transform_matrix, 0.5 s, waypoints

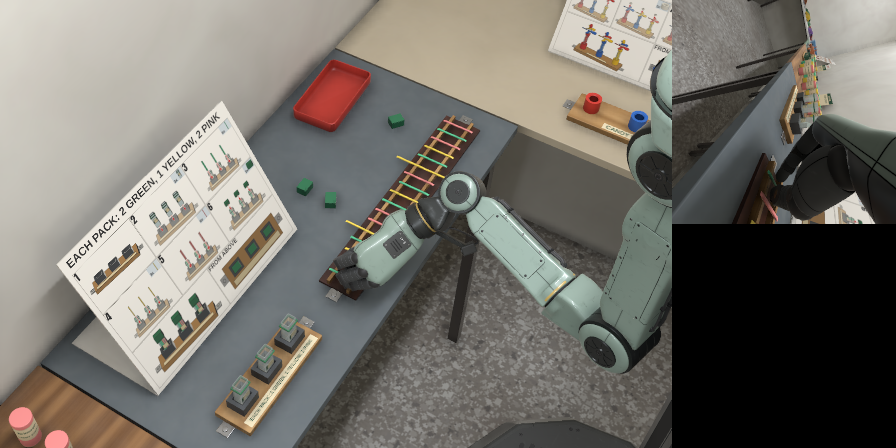R 535 -6 31, 65 -3 -76, 15 98 9, 0, tips 20 43 149, 22 69 150, 8 52 89, -13 48 80. Base. Camera 132 928 1449, 26 -57 -78, -90 -43 1
matrix: -0.748 0.155 0.645 0.535 0.176 0.984 -0.032 -0.006 -0.640 0.089 -0.763 0.031; gripper: 0.000; thumb: 0.020 0.043 0.149; index: 0.022 0.069 0.150; middle: 0.008 0.052 0.089; ring: -0.013 0.048 0.080
base: 0.000 0.000 0.000

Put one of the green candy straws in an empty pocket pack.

matrix: -0.748 0.155 0.645 0.535 0.176 0.984 -0.032 -0.005 -0.640 0.089 -0.763 0.023; thumb: 0.020 0.047 0.148; index: 0.022 0.065 0.149; middle: 0.008 0.052 0.085; ring: -0.013 0.048 0.075
